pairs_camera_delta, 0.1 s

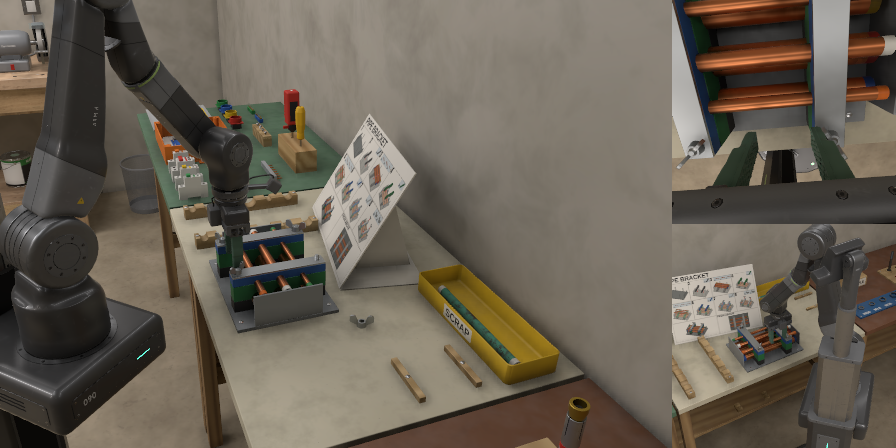R -206 62 1250, -2 89 45, 36 42 -83, 52. Base. Camera 724, 2 -89 -45

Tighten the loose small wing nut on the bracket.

position x=+20 y=+5 z=-8 rotation rx=+0.2 ry=-0.1 rz=-0.1 grip=+1 | base forward=+0 left=+0 turn_left=+0.0
